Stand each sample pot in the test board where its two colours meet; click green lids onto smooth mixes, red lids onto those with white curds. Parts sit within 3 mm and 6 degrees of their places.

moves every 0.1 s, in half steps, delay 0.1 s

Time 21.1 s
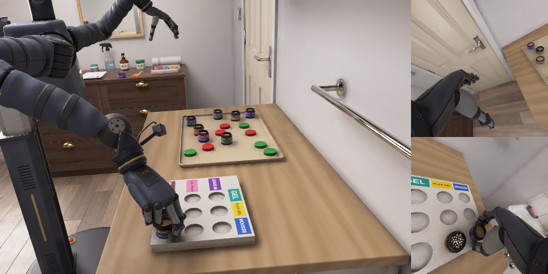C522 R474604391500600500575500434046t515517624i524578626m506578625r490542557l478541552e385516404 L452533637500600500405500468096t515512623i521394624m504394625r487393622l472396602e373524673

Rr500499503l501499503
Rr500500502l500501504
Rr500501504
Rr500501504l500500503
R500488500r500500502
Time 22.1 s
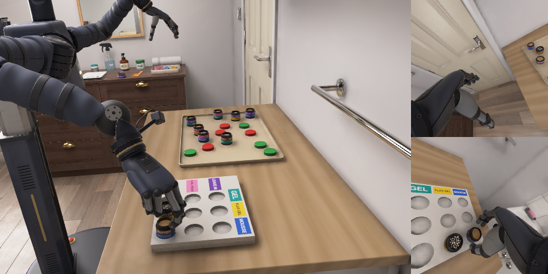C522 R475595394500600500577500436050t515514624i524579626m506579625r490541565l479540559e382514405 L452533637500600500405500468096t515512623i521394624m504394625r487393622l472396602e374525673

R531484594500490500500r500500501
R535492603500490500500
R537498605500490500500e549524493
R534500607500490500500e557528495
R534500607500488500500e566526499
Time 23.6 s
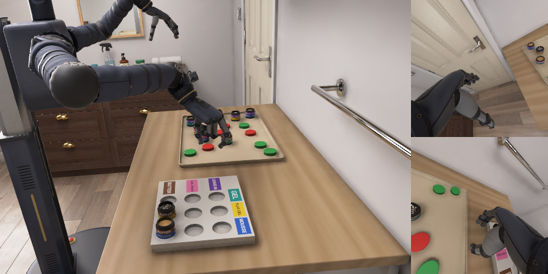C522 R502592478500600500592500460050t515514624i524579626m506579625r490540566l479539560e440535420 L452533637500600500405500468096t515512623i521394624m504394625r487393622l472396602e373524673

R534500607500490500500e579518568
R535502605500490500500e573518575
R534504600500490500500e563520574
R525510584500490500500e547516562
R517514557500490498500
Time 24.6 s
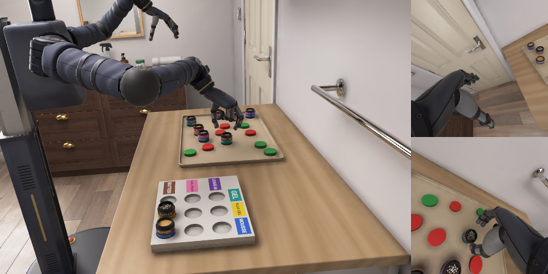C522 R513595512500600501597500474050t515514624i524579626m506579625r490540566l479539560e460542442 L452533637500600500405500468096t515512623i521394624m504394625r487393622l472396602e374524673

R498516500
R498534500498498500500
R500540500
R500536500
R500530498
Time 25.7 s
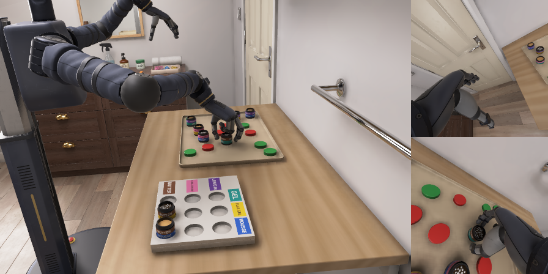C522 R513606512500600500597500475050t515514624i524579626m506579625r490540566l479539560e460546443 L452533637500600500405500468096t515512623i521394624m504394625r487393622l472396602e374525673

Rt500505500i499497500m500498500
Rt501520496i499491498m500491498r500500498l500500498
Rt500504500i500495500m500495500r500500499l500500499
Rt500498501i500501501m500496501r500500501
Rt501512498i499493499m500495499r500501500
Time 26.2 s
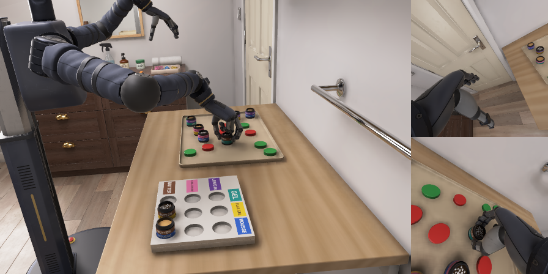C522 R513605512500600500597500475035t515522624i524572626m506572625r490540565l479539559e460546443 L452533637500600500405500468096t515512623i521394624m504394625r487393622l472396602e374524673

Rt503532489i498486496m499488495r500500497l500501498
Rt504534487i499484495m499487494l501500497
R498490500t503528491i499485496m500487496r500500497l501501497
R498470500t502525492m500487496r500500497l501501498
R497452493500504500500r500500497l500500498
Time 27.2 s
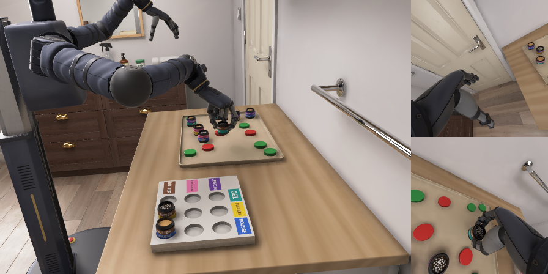C522 R507591499501600500594499465032t515525624i524572625m506572625r490540558l479541552e453539432 L452533637500600500405500468096t515512623i521394624m504394625r487393622l472396602e374525673

R453496401500512502500i499489498l500501499
R453500401500512502500t502522494i499487498m500489497r499501499
R455500401500512500500t502523493i498487497
R455500401500512500500r499501499
R455500401500512500500t502522494i498489497r500502499
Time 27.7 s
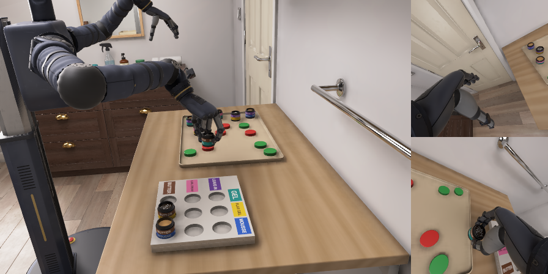C522 R495591472501600500589499455031t515525624i524571626m507571625r490542556l478542551e431532413 L452533637500600500405500468096t515512623i521394624m504394625r487393622l472396602e374525673

R455500401500514502500t502520494m499491497
R455500401500514502500t502519495i499490498
R455500401500512500500
R453500401500512500500t502520494m500491497e400466481
R454498399500512500500e402468489
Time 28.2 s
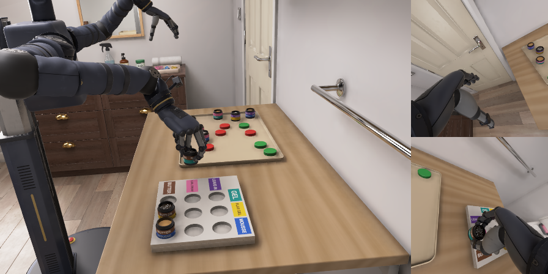C522 R483591444500600500583500444032t515525624i524571626m506571625r490543556l478542551e404522404 L452533637500600500405500468096t515512623i521394624m504394625r487393622l472396602e374525673

R455502401500512500500e407468495
R457506404500512500500e418470501
R465510420500512500500e441480505
R475516447500512502500
R488516473498510500500
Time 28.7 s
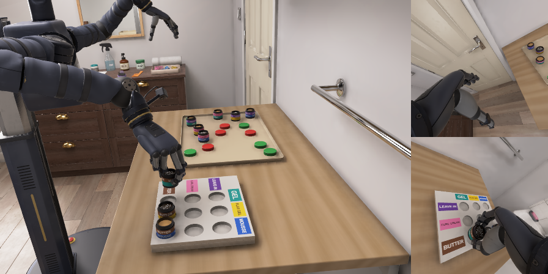C522 R472593421500600500576500435032t515525624i524571626m506571625r490543556l478542551e386515404 L452533637500600500405500468096t515512623i521394624m504394625r487393622l472396602e373524673

hold
R499502498
hold
Ri498489497
R500508502
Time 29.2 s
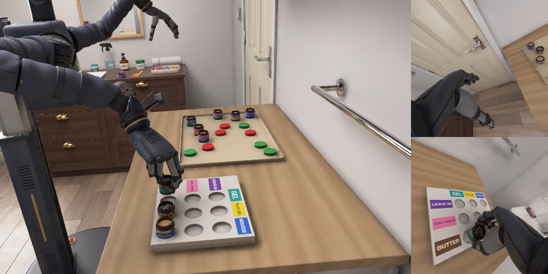C522 R472594420501600500575499434032t515525624i524571625m506571625r490543556l478542551e385515404 L452533637500600500405500468096t515512623i521394624m504394625r487393622l472396602e374524673

R500522502501500502500
R498530501t503522493i498488497m500489496
R498528501500500500500t503524493i498487497
R498524501t503525492m500488496
R500518502
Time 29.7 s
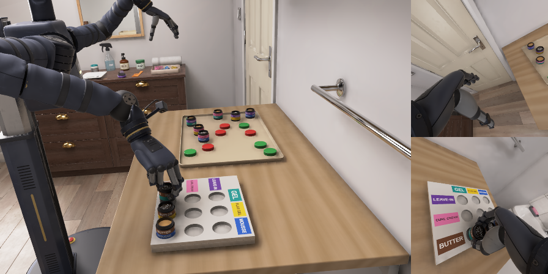C522 R472601421500600500575500434031t516525624i523571625m506571625r490543556l478542551e388516404 L452533637500600500405500468096t515512623i521394624m504394625r487393622l472396602e374524673

R500514500t502525492
R500512500m500489496
R500508500t502524493
hold
Rt501523493i499488497m500490497
hold
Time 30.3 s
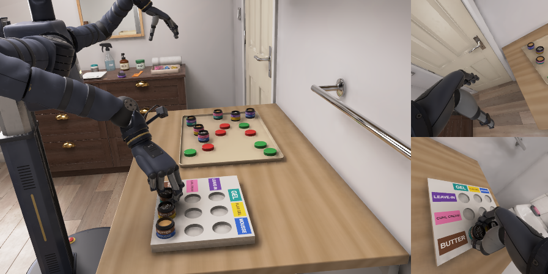C522 R472603421500600500575500434031t516525624i523571625m506571624r490543556l478542551e390517404 L452533637500600500405500468096t515512623i521394624m504394625r487393622l472396602e374524673

Rt501522494
Rt501511498i499494499m500495499
R500500500t501500500i499500500m500499500
Rt500499500i500502500m500501500
Rt500498500i500503500m500503500
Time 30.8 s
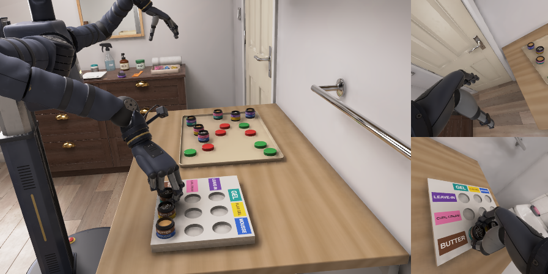C522 R472603421500600500575500434035t516522624i523573625m506572625r490543556l478542551e390517404 L452533637500600500405500468096t515512623i521394624m504394625r487393622l472396602e373524673

R498488500t500497500i500504500m500504500
R500470500t500492500i500507500m500508500r500499502l500499501
R503460507500498500500i500504500m500505500r500496504l500500503e480498499
R504460519500492500500i500502500r500499505l500499503
R509466541500488500500r500499503l501498506
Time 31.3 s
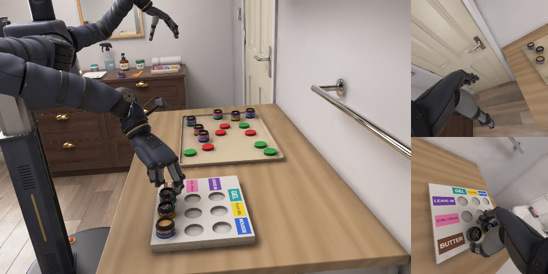C522 R472595424500600500577500437050t515515624i524579625m506579625r490541560l478541554e386516404 L452533637500600500405500468096t515512623i521394624m504394625r487393622l472396602e373524673

R516476572500486500500r500500502
R521486595500486500500r500500502l500500503
R525494604500486500500r500500502l500500502
R524498606500486500500r500500502
R524498606500486500500r500500502
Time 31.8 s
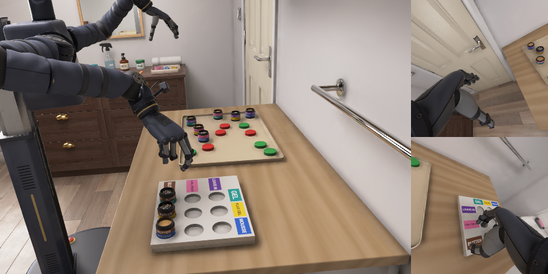C522 R477592447500600500584500446050t515514624i524579625m506579625r490541563l478539559e402521404 L452533637500600500405500468096t515512623i521394624m504394625r487393622l472396602e373524673

R524500606500486500500r500500502
R524500606502486500500r500500502
R524500608502486500500
R524500608500486500500
R524500606500486500500
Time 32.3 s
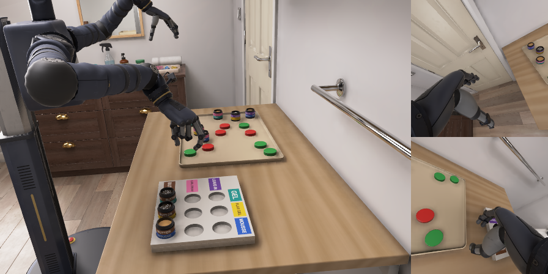C522 R484592476500600500591500458050t515514624i524579625m506579625r490541566l478539559e430532413 L452533637500600500405500468096t515512623i521394624m504394625r487393622l472396602e373524673

R524500606500486500500e596532564
R522500608500486500500e592524571
R524498608500486500500
R522502606500486500500
R523506602500486500500
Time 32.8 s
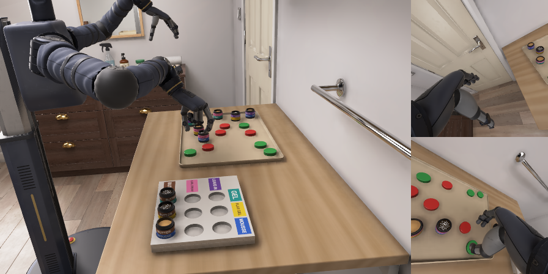C522 R491592509499600500596501472050t515514624i524579625m506579625r490541566l478539559e454540433 L452533637500600500405500468096t515512623i521394624m504394625r487393622l472396602e374524673

R519510585500486498500
R511514558500486498500
R505514530502490500500
R502508511502496500500
hold
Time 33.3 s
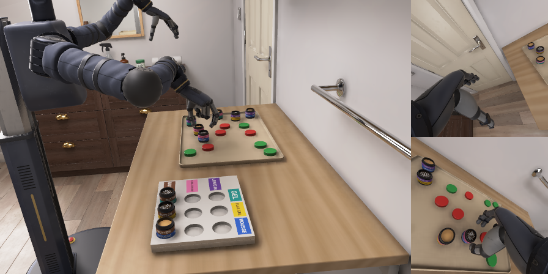C522 R493595520500600500598500480050t515514624i524579625m506579625r490541566l478539559e461543444 L452533637500600500405500468096t515512623i521394624m504394625r487393622l472396602e374524673

hold
hold
R500516500
R500532498
R500540498
R500538500
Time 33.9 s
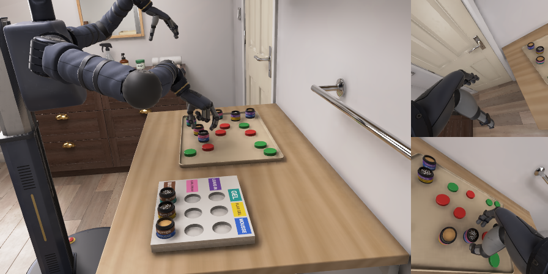C522 R493601520500600500598500480050t515514624i524579625m506579625r490541566l478539559e460545444 L452533637500600500405500468096t515512623i521394624m504394625r487393622l472396602e373524673

R498530500
R498520500
R500510500
hold
hold
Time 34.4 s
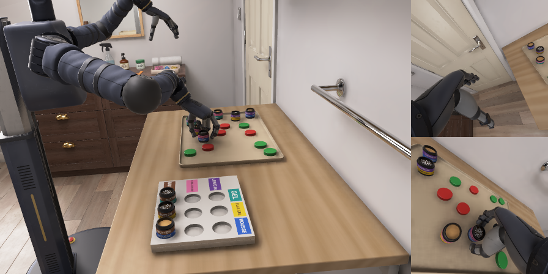C522 R493606520500600500598500480050t515514624i524579625m506579625r490541566l478539559e460547445 L452533637500600500405500468096t515512623i521394624m504394625r487393622l472396602e373524673

Rt500504500i500496500m500496500
Rt500507500i500493500m500493500
Rt500512498i500495499m500495499r500500499l501500499
Rt499502500i500497500m500498500r500500501l501500500
Rt499503500i500496500m500496500r500500501
Rt500497501i500501501m500497501
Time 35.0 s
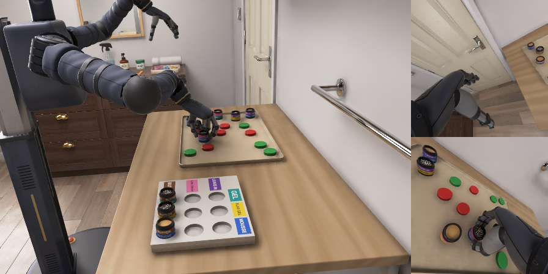C522 R493605520500600500598500480037t515521624i524573625m506573625r490541566l479539559e460547444 L452533637500600500405500468096t515512623i521394624m504394625r487393622l472396602e373524673

Ri500502500m500496500
Rt502517496i499492498m500494498r500500498l500500499
Rt503531490i498483496m500488495r500500497l500500497
Rt501523494i499489498m500491497r500500497
R500496500i499488497m500490496r500500497l501500497
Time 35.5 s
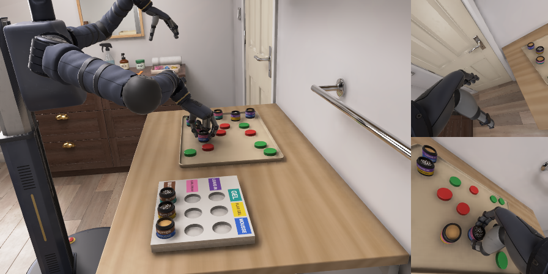C522 R493605520500600500598500480032t516524624i523571625m506570625r490540564l479539557e460547444 L452533637500600500405500468096t515512623i521394624m504394625r487393622l472396602e374524673

R500478500t501524493i499487497m500488496r500500497
R499458498m500489496r500500497l501501498
R499446487500504500500t502523493i498488497r500500497l500500498
R499446469500510500500t502522494i498489498m500490497l500500498
R498454440500512500500t502521494r500501497l500500498
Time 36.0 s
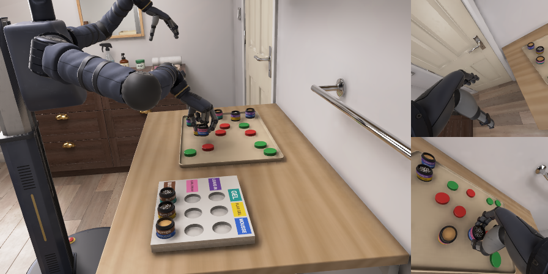C522 R493596518500600500597500477032t515524624i524570625m506570625r490540560l479540554e459543442 L452533637500600500405500468096t515512623i521394624m504394625r487393622l472396602e373524673

R496468413500512500500m500491497
R496482396500510500500t502520495i499490497l500501499
R496492388500510500500t502519495r499501499l500501499
R494498388500512500500t502518495m500492497r499501499
R496500388500512500500l500501499
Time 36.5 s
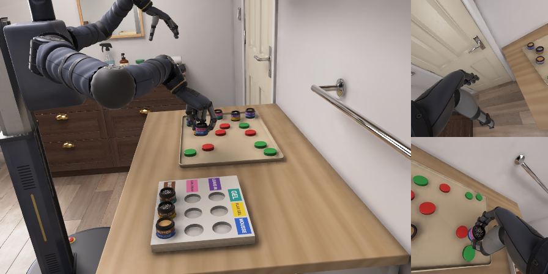C522 R492590489500600501594500466032t515524624i524571625m506570625r490542557l479541552e442536421 L452533637500600500405500468096t515512623i521394624m504394625r487393622l472396602e373524673

R496500388500512502500t502521495i498489498m500491497r500501499
R496500388498512501500t502524493i498488497m500489496
R496500388498512500500t502526492i498486497m500488496
R496500388500512500500t502525492
R496498388500510500500i499487496
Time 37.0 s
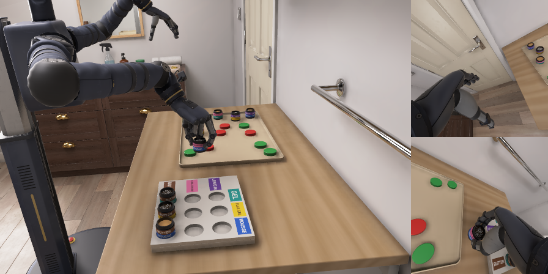C522 R491591461500600500590500457031t515524624i524571625m506570625r490543556l478542551e418527408 L452533637500600500405500468096t515512623i521394624m504394625r487393622l472396602e373524673

R496498388500510500500t502524493m499489496e419476477
R494500388500512500500t502523493
R496500388500512498500t502522494i498489498m500490497
R496500386498512500500
R496500388498512500500
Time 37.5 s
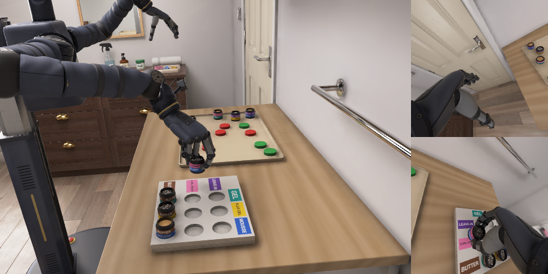C522 R490590431500600500585500447032t515524624i524571625m506570625r490543556l478542551e400521404 L452533637500600500405500468096t515512623i521394624m504394625r487393622l472396602e374525673

R496500388500512500500t502521494e460492497
R496500388500512500500t501519495m500491497
R495504390500512500500t501518495i499490497
R493510398498512500500
R497512425498512500500t501517495m500492497
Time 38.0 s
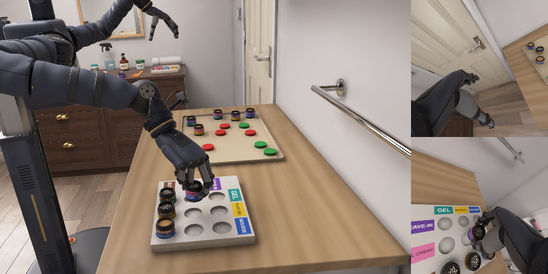C522 R489592398500600500578500437032t515524624i524571625m506570625r490543556l478542551e393518404 L452533637500600500405500468096t515512623i521394624m504394625r487393622l472396602e373524673

R498516454500510500500t502520494i498489497m500490496
R501512480500506500500t502524493i498487497m499489496
Rt503528491i498486497m499487496
Rt503530490i498485496m500487495
Rt503531490i498483496m500485495
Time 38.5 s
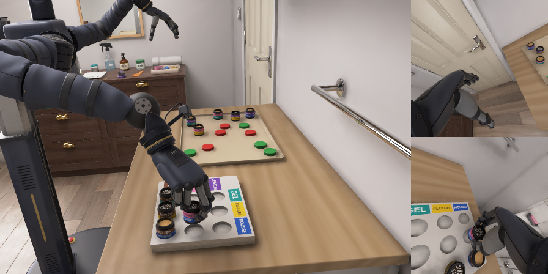C522 R489594391500600500575501434031t515524624i524570625m506570624r490543556l478542551e394518404 L452533637500600500405500468096t515512623i521394624m504394625r487393622l472396602e373524673

Rt503529490m500486495
Rt502527492i498484496m500487496
R498508500t502522494i498488497m500491497
R498522501t502518495i498489497m500492498
R500530502t501515497i498491498m500494499
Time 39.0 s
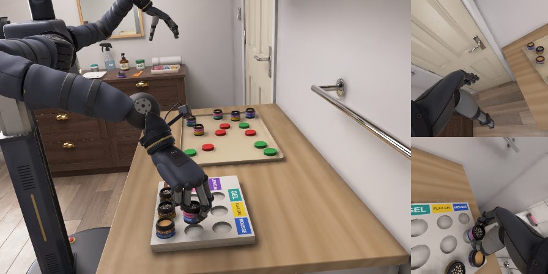C522 R488595391500600500575500434031t515524624i524570625m506570625r490543556l478542551e395518404 L452533637500600500405500468096t515512623i521394624m504394625r487393622l472396602e373524673

R500530500500500498500t501513497i499492498m500495498
R498524500m500494498e506512499
R500518500
R500512500t501518496i498490498m500492498
R500512500t502521495i498489497m500491497
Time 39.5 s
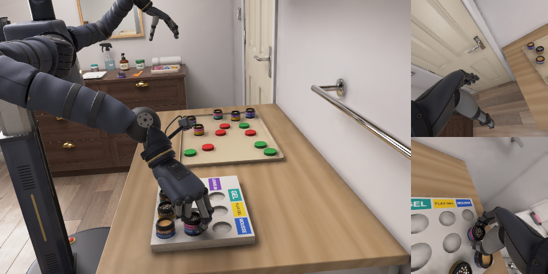C522 R489602392500600500575500434032t515523624i524570625m506570625r490543556l478542551e396520404 L452533637500600500405500468096t515512623i521394624m504394625r487393622l472396602e373524673

R500508502
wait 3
R500502500t501510498i499494499m500495499
Rt500501500i500500501m500499500
Rt500499500i500502500m500502500
Rt500498500i500503500m500503500
Rt500497500i500504500m500504500
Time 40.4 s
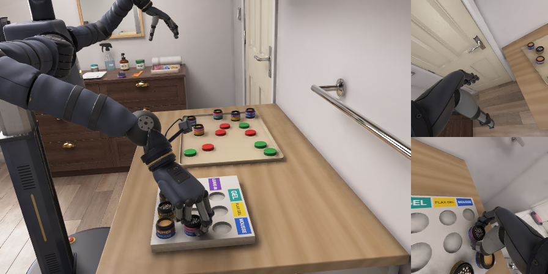C522 R488603392500600500575500434037t515521624i524573625m506572625r490543556l478542551e397520404 L452533637500600500405500468096t515512623i521394624m504394625r487393622l472396602e373524673

R500500500t500492500i500507500m500507500r500499502l500499501
Rt500494500i500505500r500497503l501497503
Rr500498506l500498505
Ri500501500r500499504
Rr500500503l500500502
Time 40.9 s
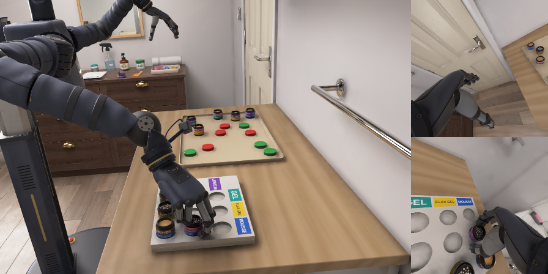C522 R488603392500600500575500434049t515515624i524579626m506579625r490540562l478539555e397520404 L452533637500600500405500468096t515512623i521394624m504394625r487393622l472396602e373524673

Rr500500502l500501503
R500498500r500500502
R500488500r500500502l501500502
R500470500r500500502l501500501
R499460506500498500500r500500502
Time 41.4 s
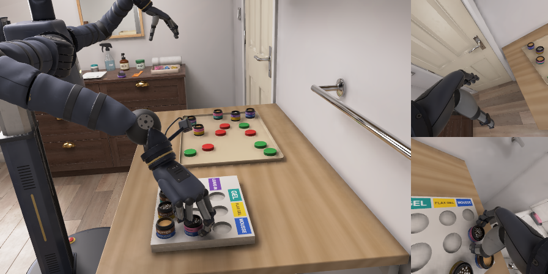C522 R489600392501600500575500434050t515514624i524579626m506579625r490540565l479540559e396520404 L452533637500600500405500468096t515512623i521394624m504394625r487393622l472396602e373524673

R498460516500494500500l500500501
R499466539500492500500
R500476568500490500500
R501484591500488500500e502504500
R500492603500488500500e510508500
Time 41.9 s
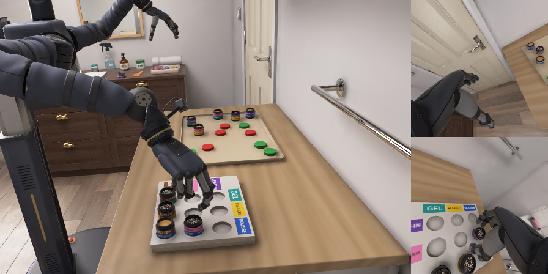C522 R488592408501600500581499441050t515514624i524579626m506579625r490540566l478540560e393518404 L452533637500600500405500468096t515512623i521394624m504394625r487393622l472396602e373524673

R502498607500488500500e522512501
R502500607500488502500e529512499
R502500607500488502500e539512501
R502500607500488500500e543512502
R500504607502488500500
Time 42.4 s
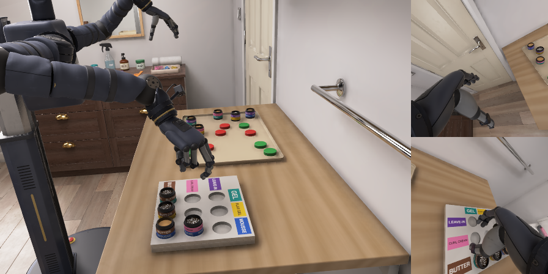C522 R488592438501600499587499450050t515514624i524579626m506579625r490540566l478540560e402522404 L452533637500600500405500468096t515512623i521394624m504394625r487393622l472396602e373524673

R502500607502490500500
R500500605500490500500
R500500605500488500500
R502500607500488500500
R502500607501488502500
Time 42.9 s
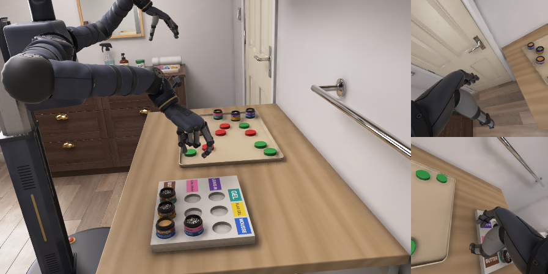C522 R488592464501600500591499458050t515514624i524579626m506579625r490540566l478540560e420528408 L452533637500600500405500468096t515512623i521394624m504394625r487393622l472396602e374524673

R502500607500488502500
R500500607500488500500
R500500607500488500500e588524556
R500500605500488500500e587522568
R502500605500490500500
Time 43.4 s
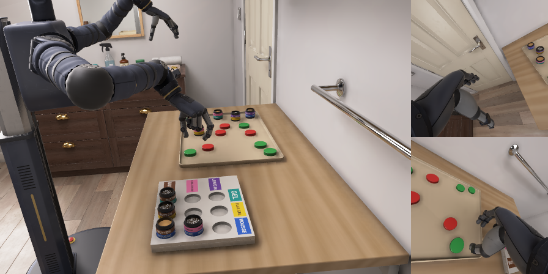C522 R488592493500600499595499469050t515514624i524579626m506579625r490540566l478540560e444536423 L452533637500600500405500468096t515512623i521394624m504394625r487393622l472396602e374524673

R502502607502490500500
R500500607500488500500
R500500605500488500500
R500502605500488500500
R500506603500488500500
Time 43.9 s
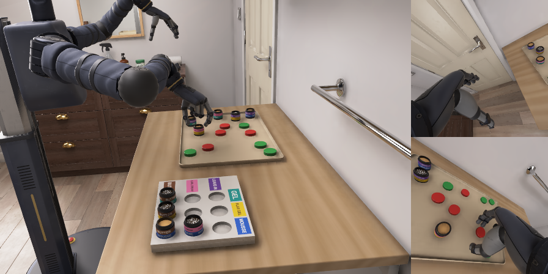C522 R489592522500600500598500479050t515514624i524579626m506579625r490540566l478540560e462543446 L452533637500600500405500468096t515512623i521394624m504394625r487393622l472396602e374524673

R499510584500488500500
R499514555502488500500
R499512529502492499500
R500506510
hold
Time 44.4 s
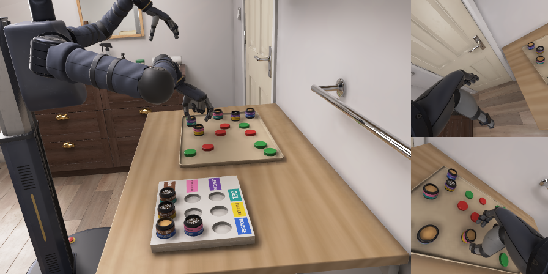C522 R488595535500600500599499487050t515514624i524579626m506579625r490540566l478540560e467545458 L452533637500600500405500468096t515512623i521394624m504394625r487393622l472396602e374524673

hold
hold
R500518500
R500534500500498502500
R500540500
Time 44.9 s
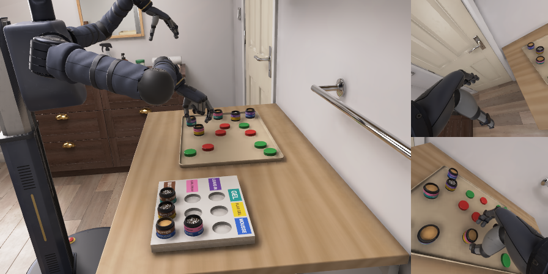C522 R488599535500600500599500487050t515514624i524579626m506579625r490540566l478540560e466547458 L452533637500600500405500468096t515512623i521394624m504394625r487393622l472396602e374524673

R500536500
R498530500
R500520500
R500510500
hold
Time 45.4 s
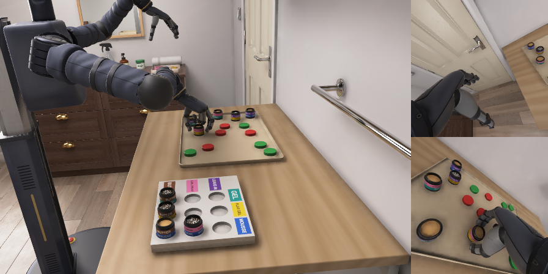C522 R488606536500600500599500488050t515514624i524579626m506579625r490540566l478540560e466550458 L452533637500600500405500468096t515512623i521394624m504394625r487393622l472396602e374524673

hold
Rt500504500i500496500m500496500
Rt500507500i500493500m500493500
Rt500512498i499494499m500495499r500500499l501500499
Rt500502500i500497500m500498500r500501500l500499500
Rt500503500i500496500m500496500
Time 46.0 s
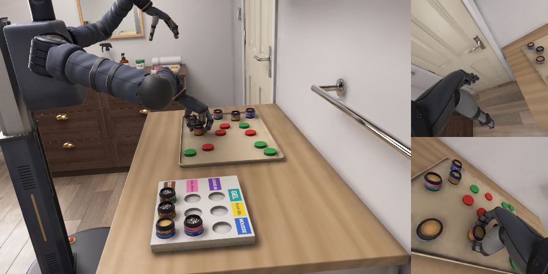C522 R488606536500600500599500488036t515523624i523573625m506573625r490540565l479539559e466550458 L452533637500600500405500468096t515512623i521394624m504394625r487393622l472396602e374524673

Rt500497501i500501501r500500501
Rt500504500i500498500m500499500
Rt502522494i499489497m500492497r500500498l501501498
Rt503532489i498484495m500488495r500500497
Rt502523493i499488497m500490496r500500497l501501497
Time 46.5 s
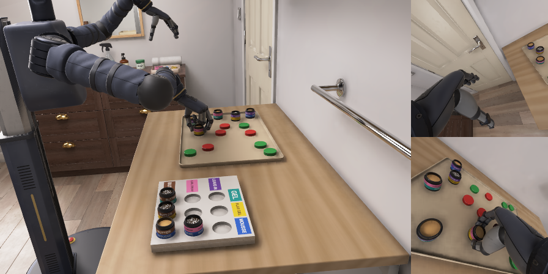C522 R488606536500600500599500488031t516525624i524571625m506571625r490540564l479539558e466550458 L452533637500600500405500468096t515512623i521394624m504394625r487393622l472396602e374524673

R500496500t502523493i499487497m500489496r500500497
R500478500r500500497l501500498
R499458498500502500500t501522493i498488497m500490497r500500497l500500498
R499448485500506500500t501520494i498489497r500500497l500500498
R499446469500510500500t501519494m499491497l500500498
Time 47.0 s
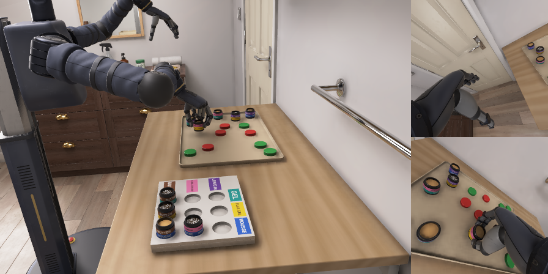C522 R488598534500600500599500486031t515524624i524571625m506571625r490540560l479540554e466546457 L452533637500600500405500468096t515512623i521394624m504394625r487393622l472396602e374524673

R500454438500514500500t502519495i499490498r500501497l500501498
R498468411500514500500l500501498
R498482395500512500500t502521494i499489498l500501498
R499492389500512500500m500490497r499501499
R500498387500514500500
